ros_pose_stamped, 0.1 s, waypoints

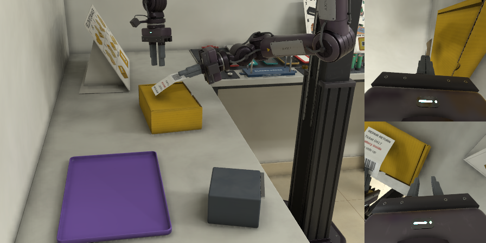R 457 -172 141, -2 17 -98, 57 -81 -15, 30. L 394 -18 143, 96 9 -26, -25 -2 -97, 0. Base. Camera 624 1318 594, -15 -90 -42, -99 17 0
right_pose: {position: {x: 0.4571, y: -0.1725, z: 0.1410}, orientation: {x: -0.951, y: -0.296, z: -0.018, w: 0.086}}
right_gripper: {position: 0.0304}
left_pose: {position: {x: 0.3942, y: -0.0184, z: 0.1430}, orientation: {x: -0.585, y: 0.534, z: -0.410, w: 0.452}}
left_gripper: {position: 0.0001}
base: {forward: 0.0000, left: 0.0000, turn_left: 0.000}

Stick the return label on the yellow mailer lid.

right_pose: {position: {x: 0.4602, y: -0.1528, z: 0.1411}, orientation: {x: -0.951, y: -0.298, z: -0.019, w: 0.085}}
left_pose: {position: {x: 0.3942, y: -0.0185, z: 0.1350}, orientation: {x: -0.585, y: 0.534, z: -0.410, w: 0.452}}
left_gripper: {position: 0.0000}
base: {forward: 0.0002, left: -0.0003, turn_left: 0.001}
